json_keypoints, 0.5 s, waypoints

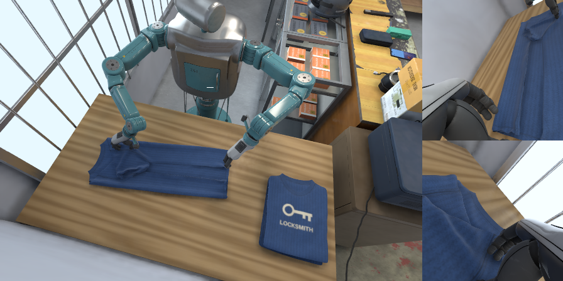R 615 -287 25, 0 0 -100, 26 -97 0, 44, tips 15 17 124, 21 76 125, 4 77 125. L 603 261 162, 0 0 -100, -82 58 0, 44, tips 15 -17 124, 21 -76 125, 4 -76 125. Base. Camera 1024 228 1045, -48 -8 -87, -24 97 4
{"right": {"points": [615.5, -286.6, 145.2, 607.1, -255.7, 25.2, 623.6, -317.7, 25.2], "thumb": [15.2, 17.3, 124.2], "index": [21.0, 76.3, 125.1], "middle": [4.0, 76.6, 125.5]}, "left": {"points": [603.7, 261.0, 282.3, 577.3, 279.2, 162.3, 629.3, 242.7, 162.2], "thumb": [15.4, -17.4, 124.2], "index": [20.8, -76.1, 125.2], "middle": [4.1, -76.0, 124.8]}, "base": [0.0, 0.0, 0.000]}

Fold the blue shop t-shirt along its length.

{"right": {"points": [601.2, -239.6, 307.1, 586.2, -211.0, 187.1, 616.7, -268.5, 187.2], "thumb": [15.2, 15.8, 124.2], "index": [21.0, 77.8, 125.1], "middle": [3.9, 78.1, 125.5]}, "left": {"points": [603.7, 261.0, 282.4, 576.7, 279.6, 162.5, 629.8, 242.3, 162.3], "thumb": [15.4, -16.0, 124.2], "index": [20.8, -77.6, 125.2], "middle": [4.1, -77.4, 124.8]}, "base": [-0.1, 0.0, 0.000]}
